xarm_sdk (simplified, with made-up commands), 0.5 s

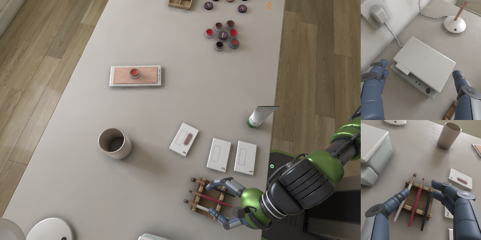R 485 165 76, 73 7 -68, 32 -91 25, 44, tips 0 -31 145, 12 30 146, -12 30 147. L 518 386 174, 45 37 -81, 58 -81 -5, 126, tips 0 75 145, 12 -74 147, -12 -74 147. Camera 573 202 692, 11 -34 -94, -94 -33 1
right.set_servo_cartesian([485.4, 165.5, 76.4, 159.4, -43.6, 33.9])
right.set_gripper_position(298)
right.move_thumb(0.0, -31.4, 145.3)
right.move_index(11.5, 29.8, 146.3)
right.move_middle(-11.5, 30.3, 146.8)
left.set_servo_cartesian([518.3, 385.8, 174.3, -176.8, -35.7, 33.9])
left.set_gripper_position(850)
left.move_thumb(0.0, 75.2, 145.4)
left.move_index(11.5, -74.1, 146.5)
left.move_middle(-11.5, -74.1, 146.5)

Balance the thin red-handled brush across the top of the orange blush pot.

right.set_servo_cartesian([487.5, 166.1, 70.6, 159.5, -43.6, 33.9])
right.set_gripper_position(131)
right.move_thumb(0.0, -18.3, 145.3)
right.move_index(11.5, 18.8, 146.3)
right.move_middle(-11.5, 17.3, 146.9)
left.set_servo_cartesian([518.2, 385.7, 174.4, -176.8, -35.7, 33.9])
